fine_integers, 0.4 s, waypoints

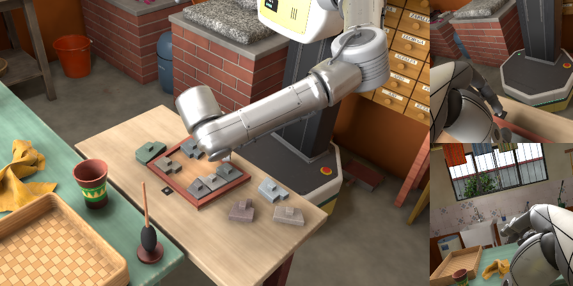R 512 -101 1010, 42 75 -51, 89 -23 39, 104, tips 9 -10 133, 25 112 135, 7 113 135, -11 113 131. L 565 311 746, -23 18 -96, 55 84 2, 12, tips 16 -31 122, 18 -71 123, 7 -47 80, -11 -44 71. Camera 1040 878 1365, -47 -62 -63, -81 58 4
51181,-10102,100956,-18084,-17365,-13564,10370,876,-996,13308,2490,11225,13492,653,11268,13534,-1139,11308,13135,56519,31083,74605,-8084,-27415,-1508,1231,1641,-3064,12212,1791,-7127,12328,689,-4702,8025,-1068,-4378,7121

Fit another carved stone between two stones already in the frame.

51190,-10110,100949,-18081,-17369,-13572,10370,877,-993,13308,2491,11222,13493,655,11266,13535,-1140,11305,13136,54241,37322,74553,-15057,-25627,-1563,1226,1606,-3063,12207,1760,-7031,12314,687,-4713,8048,-1068,-4325,7062
